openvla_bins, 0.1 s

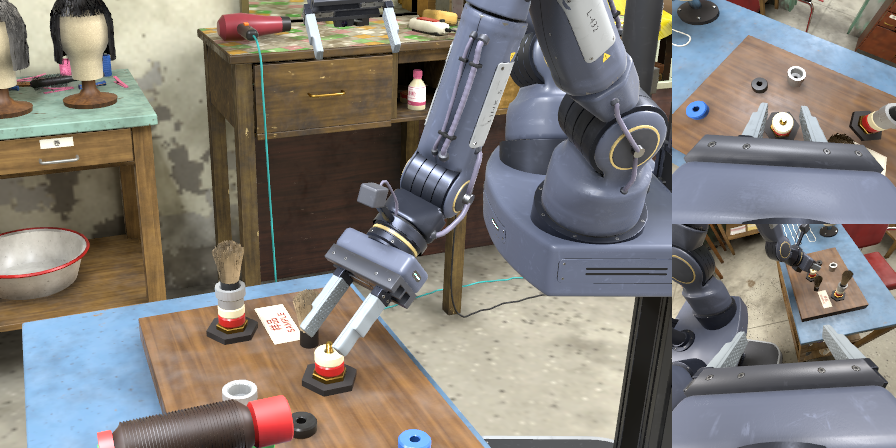R 32 -273 1308, 19 87 -45, -98 12 -18, 110. L -9 125 972, -58 78 -23, -67 -30 68, 46. Base. Camera 587, 0 -92 -39

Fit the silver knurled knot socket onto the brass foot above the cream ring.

128 128 128 128 128 128 255 123 130 125 138 123 118 115 128 128 128
